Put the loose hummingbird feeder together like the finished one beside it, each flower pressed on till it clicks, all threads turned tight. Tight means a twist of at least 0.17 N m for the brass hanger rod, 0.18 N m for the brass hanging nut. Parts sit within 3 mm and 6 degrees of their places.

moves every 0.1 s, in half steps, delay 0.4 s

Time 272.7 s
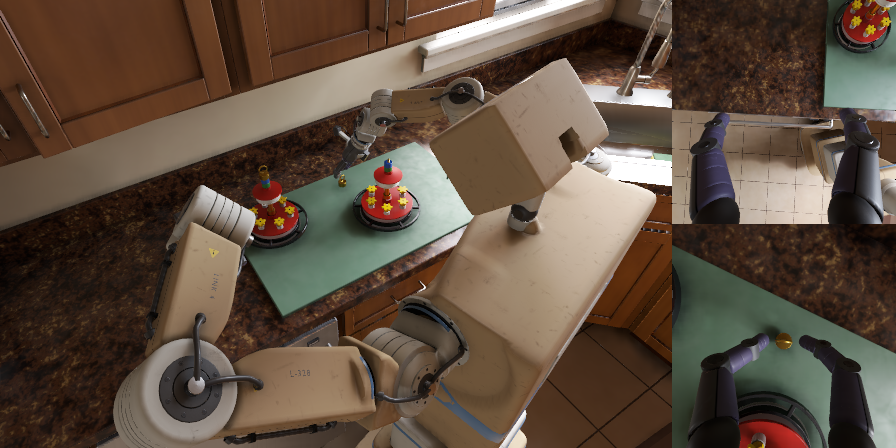C545 R492710524462588528559500581035t500474646i500526647e566631481 L430654376472588538581500559126t500575646i500426647e456598296

R504534498
R505534499
R505530499
R504516500
hold
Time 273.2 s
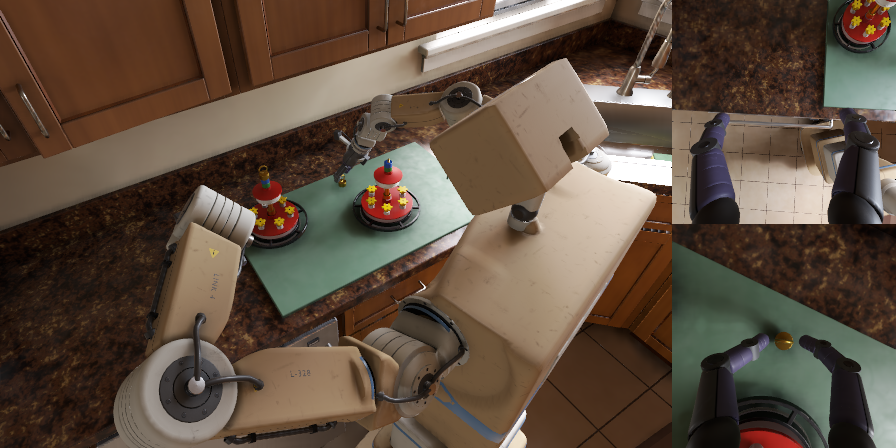C545 R492715524462588527559500581035t500474646i500526647e565635480 L430654376472588538581500559126t500575646i500426647e456598296

R504498498
hold
hold
Rt500504500i500495500
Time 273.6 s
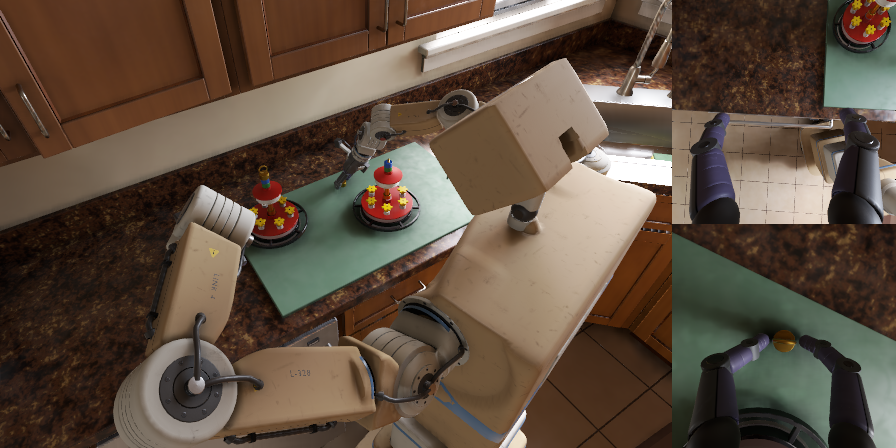C545 R492721524462588528559500581035t500474646i500526647e564638480 L430654376472588538581500559126t500575646i500426647e456598296

hold
Rt500505500
R504498498499500502500t500504500i500494499
Rt500504500i500494499
Rt500504500
Rt500504500i500498500
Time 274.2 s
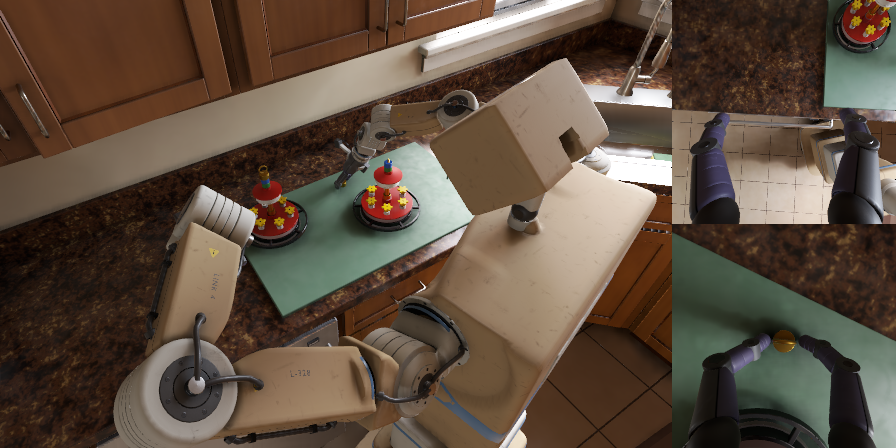C545 R492721524462588528559499581031t500477646i500525647e565638480 L430654376472588538581500559126t500575646i500426647e456598296

R504498500t500503499i500495499
Rt500507497i500488496
Rt500510496i500483494
Rt500509497i500486495
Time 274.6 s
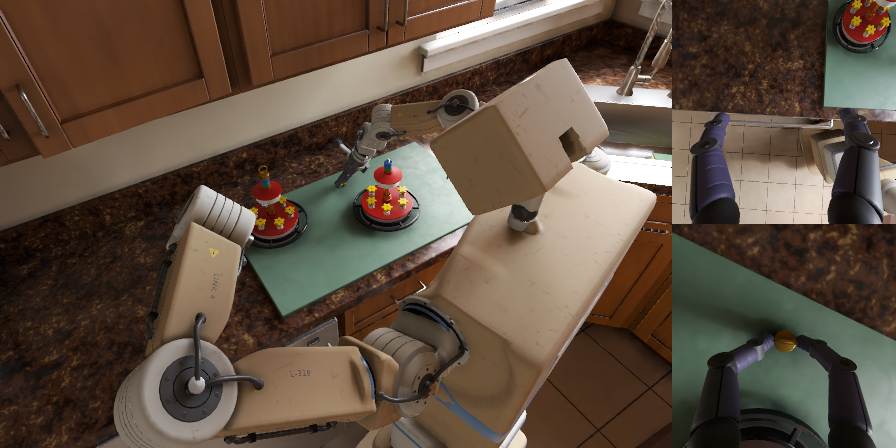C545 R492721524462588527559500581023t500481646i500521647e565638480 L430654376472588538581500559126t500575646i500426647e456598296

Rt500505498i500493498
hold
hold
R507472495
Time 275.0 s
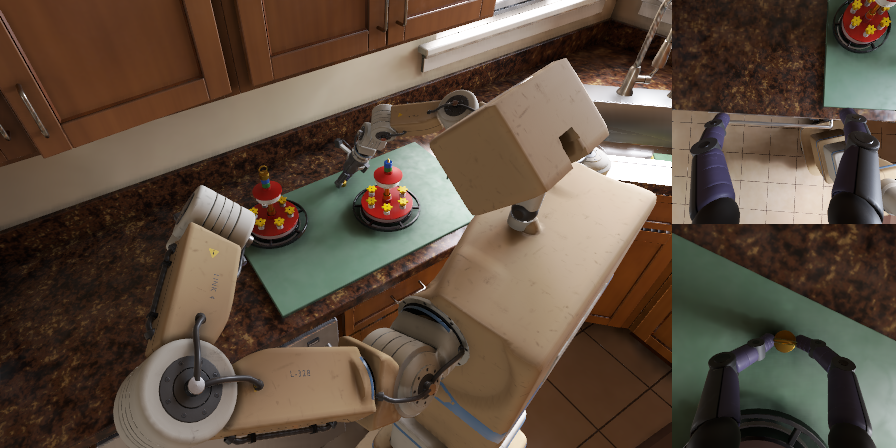C545 R492721524462588527559500581020t500482646i500519646e565638480 L430654376472588538581500559126t500575646i500426647e456598296

R513444489500496500500
R529420473500486500500t500506498i500492497
R546414457500478500500
R555410449500474500500t500507498i500490497
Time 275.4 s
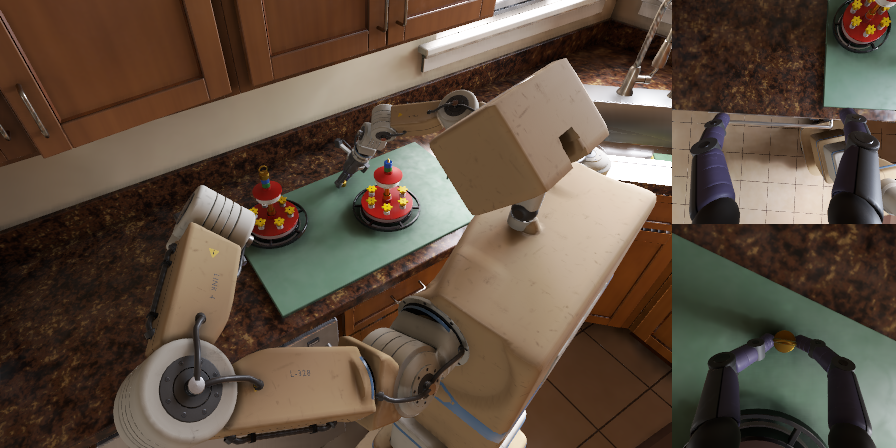C545 R492721524462588527559500581021t500481646i500519646e566637481 L430654376472588538581500559126t500575646i500426647e456598296

R556410447498472499500t500509497i500488496
R556412447498472499500t500510496i500486495e571434509
R556410447498472499500t500511496i500484494
R554412446498472499500t500512495i500483493
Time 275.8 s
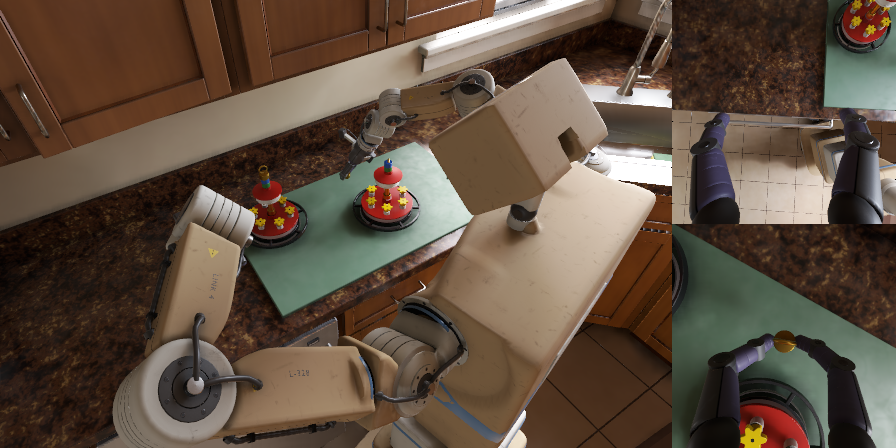C545 R496707520459588525552500586021t500481646i500519646e575626486 L430654376472588538581500559126t500575646i500426647e456598296

R554410446498472499500
R553412448498472499500i500482493
R550418450498474499500
R538446462498480499500
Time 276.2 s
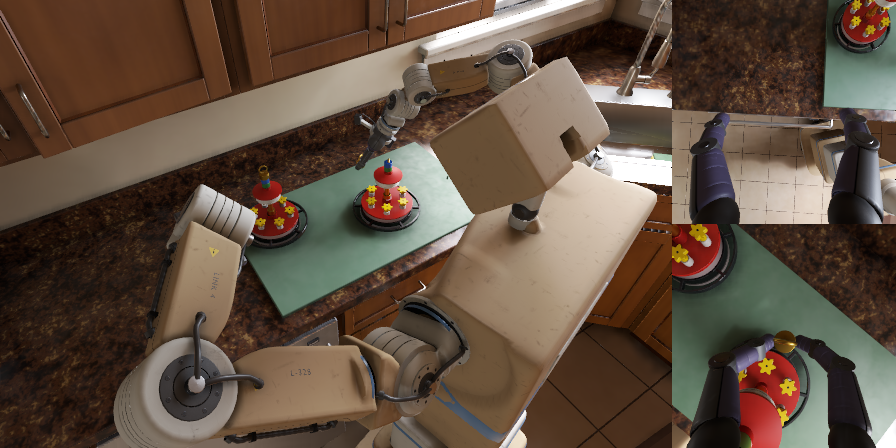C545 R509688508455588516533500595020t500482645i500519646e595610488 L430654376472588538581500559126t500575646i500426647e456597296

R526474476499486497500
R511494488
hold
hold
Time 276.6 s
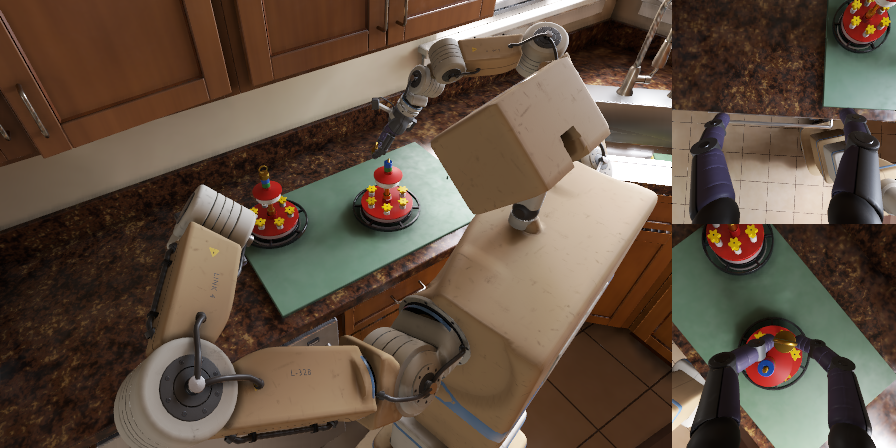C545 R517673499453588508517500599019t500482645i500518646e605604487 L430654376472588538581500559126t500575646i500426647e456597296

hold
hold
hold
hold
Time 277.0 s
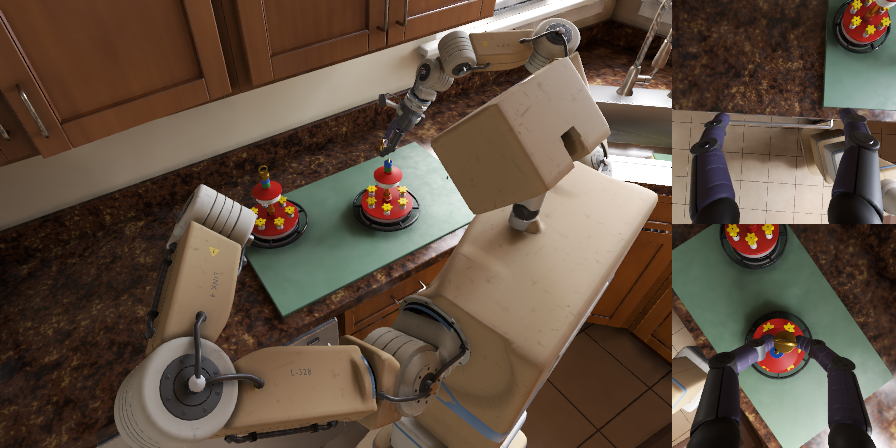C545 R521670496453588505511500599019t500482645i500518646e608603487 L430654376472588538581500559126t500575646i500426647e456597296

R501498498
hold
R501496498
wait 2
R517502487499500502500
R527506477
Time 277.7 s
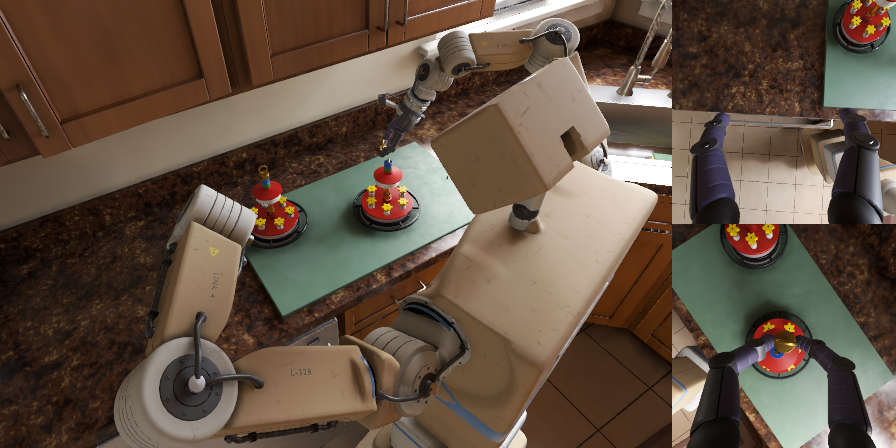C545 R520670495453588505511500599019t500482645i500518646e608603487 L430654376472588538581500559126t500575646i500426647e456597296

R525508480
R512510491
R504514498
R501516498
hold
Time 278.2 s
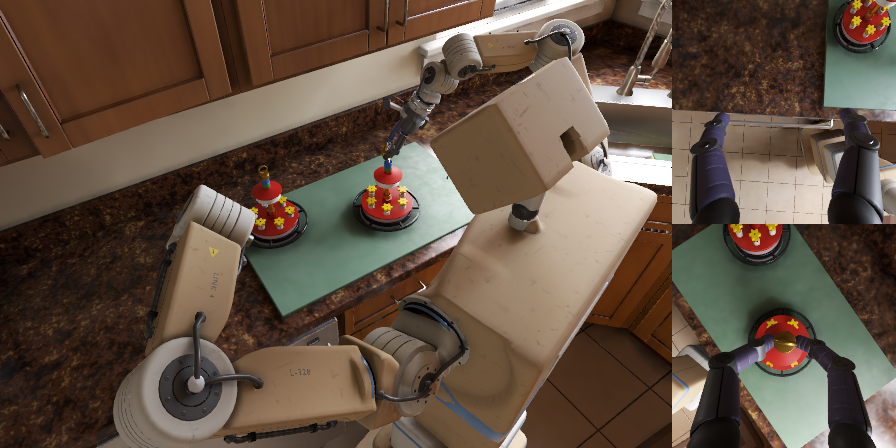C545 R523671493453588505511500599019t500482645i500518646e611604487 L430654376472588538581500559126t500575646i500426647e456597296

hold
hold
R501498498
Rt500509497i500486496
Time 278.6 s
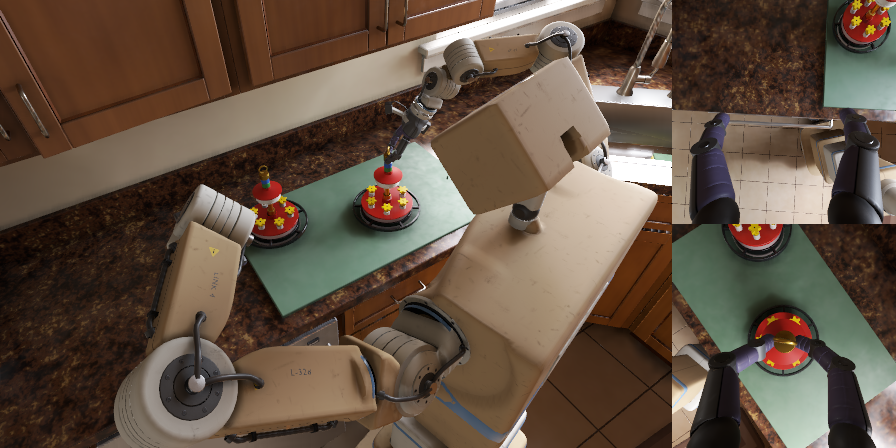C545 R524674493453588505511500599019t500482645i500518646e612605488 L430654376472588538581500559126t500575646i500426647e456597296

Rt500503499i500495499
Rt500499500i500501500
Rt500497500i500503500
Rt500496500i500503500
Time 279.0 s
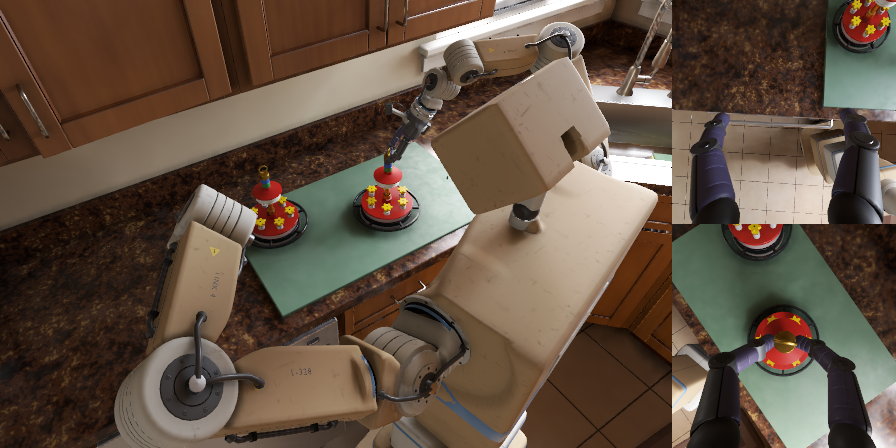C545 R524675493453588505511500599020t500482645i500519646e612606488 L430654376472588538581500559126t500575646i500426647e456597296

hold
hold
Rt500498500i500501500
Ri500501500
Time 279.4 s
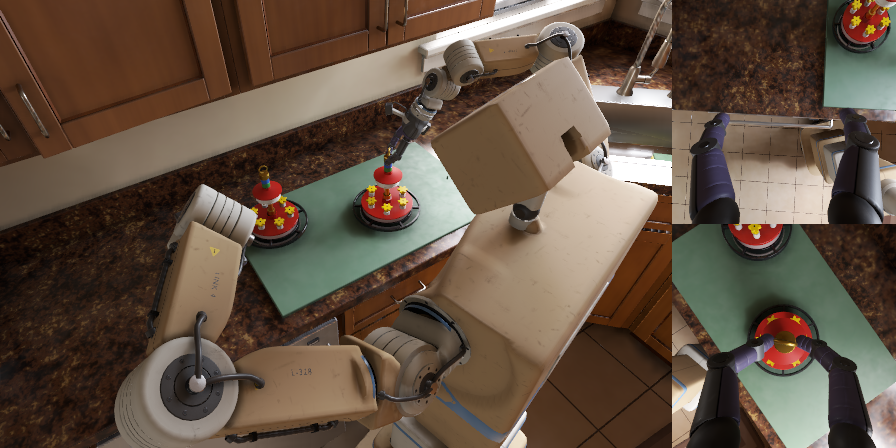C545 R524674493453588505511500599024t500480645i500521646e612606488 L430654376472588538581500559126t500575646i500426647e456597296

Rt500498500i500501500
Ri500501500
Ri500501500
hold
R501496498499498497500
R502496501499492486500
R501496503499486474500
R497496501498482467500
R496496500499480465500
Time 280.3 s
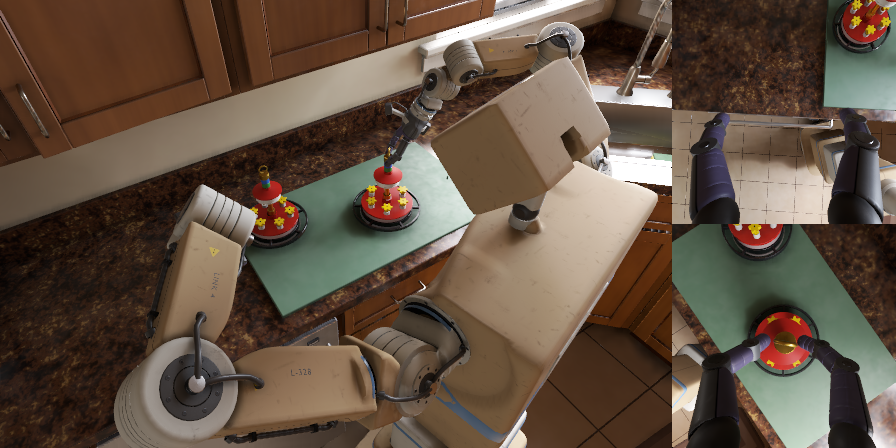C545 R524674492453588505511500599032t500476645i500524646e611605488 L430654376472588538581500559126t500575646i500426647e456597296

R497496498502480464500
R499496497502480464500e402470450
R498496496503480467500e398464432
R497496498505482468500
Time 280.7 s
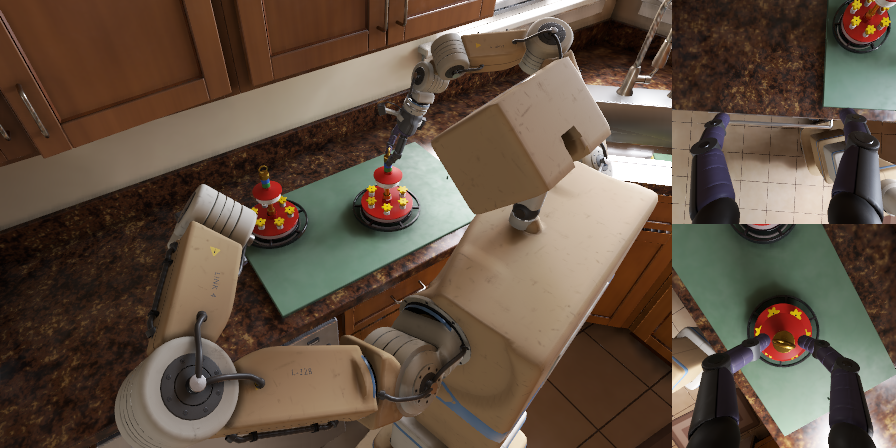C545 R524674493469595500500500600032t500476645i500524646e597600484 L430654376472588538581500559126t500575646i500426647e456597296

R500496500505488480500
hold
R506498501
hold
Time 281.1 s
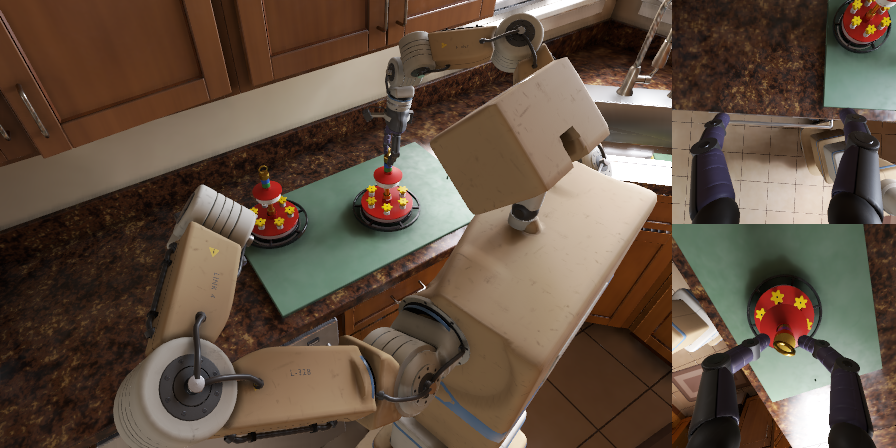C545 R524674493491600498488501599032t500476645i500524646e583595475 L430654376472588538581500559126t500575646i500426647e456597296

Rt500504500i500495500
R505498499500502500500
R507498500500504500500
R507498500500508500500t500504501i500495500
